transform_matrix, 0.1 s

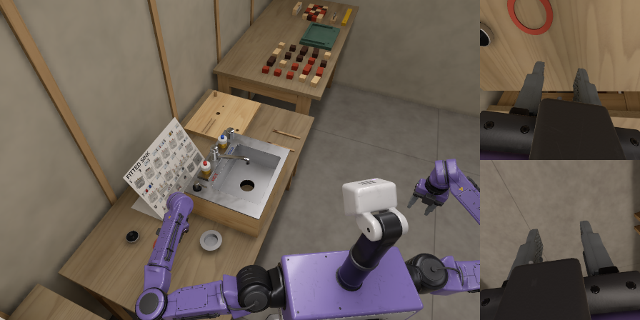R 341 -401 328, 0 0 -100, 59 81 0, 50. L 370 525 182, -9 26 -96, -76 -64 -10, 39. Base. Camera -231 310 1323, 65 -5 -76, -8 -100 0
right matrix: -0.806 0.591 -0.004 0.341 0.591 0.806 0.001 -0.401 0.004 -0.002 -1.000 0.328; gripper: 0.050
left matrix: 0.641 -0.762 -0.093 0.370 -0.723 -0.640 0.259 0.525 -0.257 -0.099 -0.961 0.182; gripper: 0.039
base: 0.000 0.000 0.000

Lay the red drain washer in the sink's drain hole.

right matrix: -0.806 0.591 -0.004 0.341 0.591 0.806 0.001 -0.400 0.004 -0.002 -1.000 0.328
left matrix: 0.422 -0.900 -0.106 0.380 -0.835 -0.431 0.341 0.561 -0.353 -0.055 -0.934 0.119; gripper: 0.036
